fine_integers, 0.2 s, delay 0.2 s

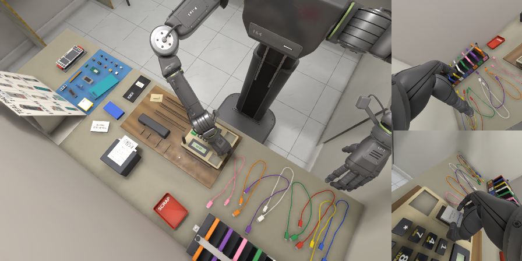R 462 39 881, 1 -1 -100, 6 100 -1, 19, tips 14 17 91, 14 60 92, 5 38 54, -9 35 48, -18 35 44. L 423 333 1208, 0 0 -100, -100 0 0, 81, tips 13 10 103, 18 -89 104, 3 -90 105, -11 -90 102, -24 -88 86. Base. Camera 711 111 1738, -28 -23 -93, -58 81 -3
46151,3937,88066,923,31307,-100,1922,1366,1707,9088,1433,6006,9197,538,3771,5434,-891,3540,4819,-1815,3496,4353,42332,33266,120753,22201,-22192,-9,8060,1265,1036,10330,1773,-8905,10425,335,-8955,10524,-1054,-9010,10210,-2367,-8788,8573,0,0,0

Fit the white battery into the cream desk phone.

45573,4046,87367,-283,31350,-12,421,1358,2056,8954,1500,5477,9030,540,3774,5426,-906,3556,4796,-1785,3495,4348,42333,33235,120760,22200,-22195,-13,8060,1265,1036,10330,1773,-8905,10425,335,-8955,10524,-1054,-9010,10210,-2367,-8788,8574,-9,-17,2
